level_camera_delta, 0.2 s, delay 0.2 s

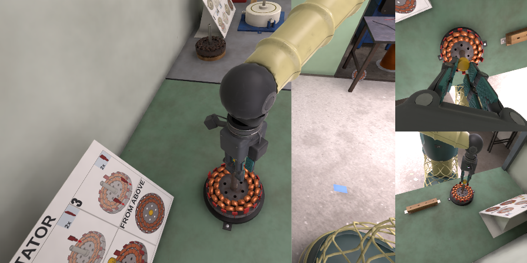R 60 456 267, 1 100 1, 75 -1 66, 24. Camera 640, -7 76 64, 100 9 0

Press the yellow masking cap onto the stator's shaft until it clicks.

R500504500500500500476
